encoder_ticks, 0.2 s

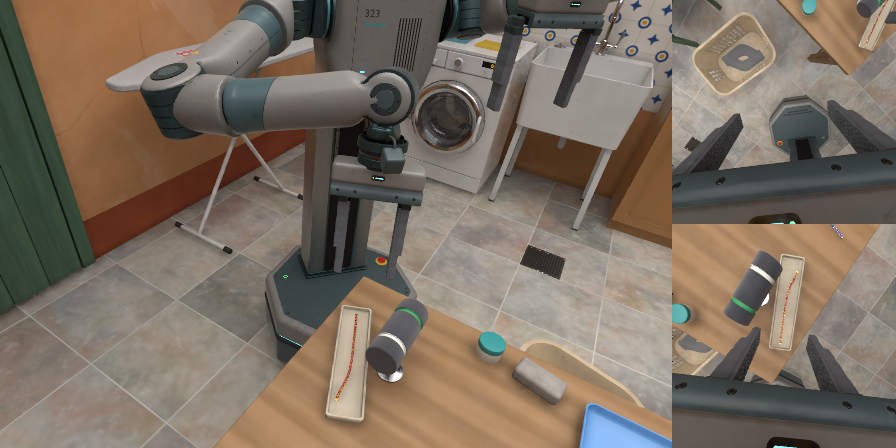R joints 76 39 -69 100 -111 102 80, 668 -250 973, 19 -9 -98, -42 -91 0, 70. L joints 114 24 -89 99 -67 97 -104, 553 67 1184, 0 0 -100, 0 -100 0, 128. Torso joints 716. Camera 1129 -483 1418, -76 29 -58, 31 95 8
2911,2497,1261,3190,784,3204,2962,70,3342,2322,1031,3175,1286,3147,869,128,716

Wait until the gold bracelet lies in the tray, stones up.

done
